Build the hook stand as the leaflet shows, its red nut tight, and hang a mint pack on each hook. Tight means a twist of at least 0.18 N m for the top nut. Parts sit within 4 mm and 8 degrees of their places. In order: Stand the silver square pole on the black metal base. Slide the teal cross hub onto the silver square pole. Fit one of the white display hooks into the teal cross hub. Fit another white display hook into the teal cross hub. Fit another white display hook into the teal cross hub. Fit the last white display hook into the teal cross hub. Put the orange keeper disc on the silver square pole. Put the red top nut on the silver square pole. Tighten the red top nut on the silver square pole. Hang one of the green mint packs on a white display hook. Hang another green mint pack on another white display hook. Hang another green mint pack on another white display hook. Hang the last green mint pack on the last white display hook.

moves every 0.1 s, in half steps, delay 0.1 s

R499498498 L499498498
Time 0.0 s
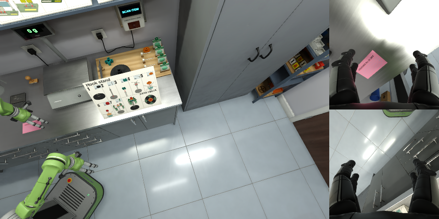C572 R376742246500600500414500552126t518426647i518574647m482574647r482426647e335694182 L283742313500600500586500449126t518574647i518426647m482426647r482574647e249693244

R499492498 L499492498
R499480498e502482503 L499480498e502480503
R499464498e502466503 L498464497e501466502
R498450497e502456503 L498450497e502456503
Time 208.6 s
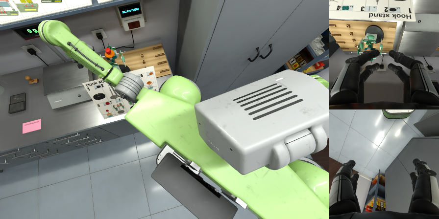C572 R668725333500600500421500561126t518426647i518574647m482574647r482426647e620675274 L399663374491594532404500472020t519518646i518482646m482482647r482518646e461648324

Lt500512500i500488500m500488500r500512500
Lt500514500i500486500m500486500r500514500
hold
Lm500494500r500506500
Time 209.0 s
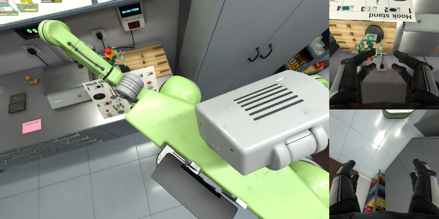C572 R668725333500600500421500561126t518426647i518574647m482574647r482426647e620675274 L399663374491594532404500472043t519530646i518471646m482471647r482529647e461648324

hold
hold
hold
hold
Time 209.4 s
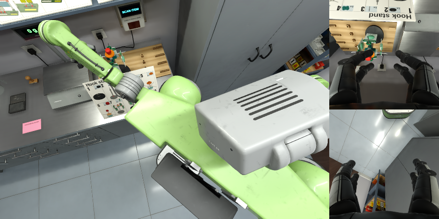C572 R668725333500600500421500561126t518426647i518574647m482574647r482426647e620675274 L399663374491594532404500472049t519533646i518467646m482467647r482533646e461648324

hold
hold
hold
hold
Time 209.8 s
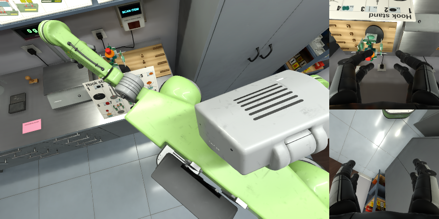C572 R668725333500600500421500561126t518426647i518574647m482574647r482426647e620675274 L399663374491594532404500472049t519533646i518467646m482467647r482533646e461648324

done
